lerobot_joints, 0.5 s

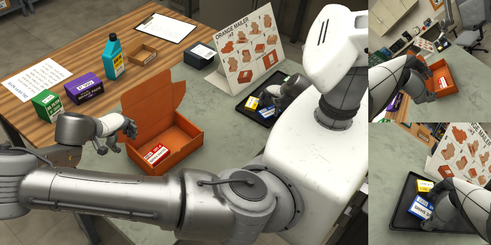R joints 15 88 -80 107 -18 -34 127, 406 -536 32, -1 0 -100, 94 -33 -1, 67, tips 11 6 134, 25 90 136, 7 89 136, -11 43 71. L joints 93 63 -123 106 -1 21 74, 564 120 267, 2 -17 -99, -10 98 -17, 44, tips 14 -21 134, 25 -81 135, 6 -81 135, -11 -81 131. Torso joints 852. Base. Camera -33 510 1087, 46 -51 -73, -75 -66 -1
{"right_j1.pos": 14.9, "right_j2.pos": 88.2, "right_j3.pos": -80.4, "right_j4.pos": 106.7, "right_j5.pos": -18.1, "right_j6.pos": -33.7, "right_j7.pos": 127.2, "right_grip.pos": 65, "right_thumb_x.pos": 11.3, "right_thumb_y.pos": 6.1, "right_thumb_z.pos": 134.3, "right_index_x.pos": 25.5, "right_index_y.pos": 90.1, "right_index_z.pos": 135.6, "right_middle_x.pos": 7.0, "right_middle_y.pos": 89.4, "right_middle_z.pos": 135.5, "right_ring_x.pos": -10.9, "right_ring_y.pos": 43.4, "right_ring_z.pos": 71.4, "left_j1.pos": 93.1, "left_j2.pos": 63.1, "left_j3.pos": -123.2, "left_j4.pos": 106.0, "left_j5.pos": -1.1, "left_j6.pos": 21.4, "left_j7.pos": 74.4, "left_grip.pos": 43, "left_thumb_x.pos": 13.7, "left_thumb_y.pos": -20.9, "left_thumb_z.pos": 133.8, "left_index_x.pos": 24.7, "left_index_y.pos": -81.3, "left_index_z.pos": 135.2, "left_middle_x.pos": 6.0, "left_middle_y.pos": -81.0, "left_middle_z.pos": 134.9, "left_ring_x.pos": -11.2, "left_ring_y.pos": -81.4, "left_ring_z.pos": 131.1, "t1.pos": 852.5, "forward.pos": 0.0, "left.pos": 0.0, "turn_left.pos": 0.0}

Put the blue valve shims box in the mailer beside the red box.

{"right_j1.pos": 14.4, "right_j2.pos": 87.4, "right_j3.pos": -79.8, "right_j4.pos": 105.6, "right_j5.pos": -18.9, "right_j6.pos": -33.5, "right_j7.pos": 127.7, "right_grip.pos": 61, "right_thumb_x.pos": 12.2, "right_thumb_y.pos": 10.9, "right_thumb_z.pos": 134.3, "right_index_x.pos": 25.7, "right_index_y.pos": 90.7, "right_index_z.pos": 135.5, "right_middle_x.pos": 6.9, "right_middle_y.pos": 89.6, "right_middle_z.pos": 135.6, "right_ring_x.pos": -10.9, "right_ring_y.pos": 43.4, "right_ring_z.pos": 71.7, "left_j1.pos": 93.1, "left_j2.pos": 63.1, "left_j3.pos": -123.2, "left_j4.pos": 106.0, "left_j5.pos": -1.2, "left_j6.pos": 21.4, "left_j7.pos": 74.5, "left_grip.pos": 43, "left_thumb_x.pos": 13.8, "left_thumb_y.pos": -20.7, "left_thumb_z.pos": 133.8, "left_index_x.pos": 24.7, "left_index_y.pos": -81.3, "left_index_z.pos": 135.3, "left_middle_x.pos": 6.0, "left_middle_y.pos": -81.0, "left_middle_z.pos": 134.9, "left_ring_x.pos": -11.2, "left_ring_y.pos": -81.7, "left_ring_z.pos": 131.8, "t1.pos": 853.0, "forward.pos": 0.0, "left.pos": 0.0, "turn_left.pos": 0.0}
